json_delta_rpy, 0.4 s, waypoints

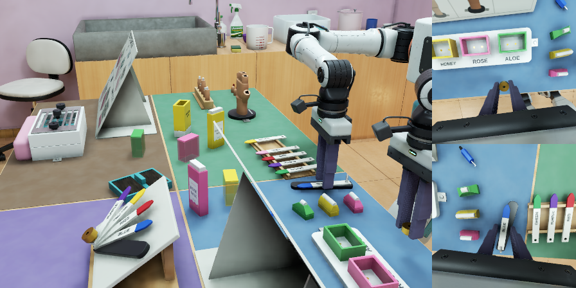R 467 -62 845, 0 0 -100, -34 -94 0, 34. L 503 211 884, 0 0 -100, -20 -98 0, 25. Base. Camera 1124 647 1342, -42 -82 -40, -89 46 -1

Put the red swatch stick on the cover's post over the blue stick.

{"right": {"position": {"x": -0.5, "y": -26.6, "z": 47.0}, "rotation": {"roll": 0.0, "pitch": -0.1, "yaw": 1.5}}, "left": {"position": {"x": 0.8, "y": -5.1, "z": 10.8}, "rotation": {"roll": 0.0, "pitch": 0.1, "yaw": 38.0}, "grip": 0.00}, "base": {"forward": -0.2, "left": 0.1, "turn_left": 0.0}}
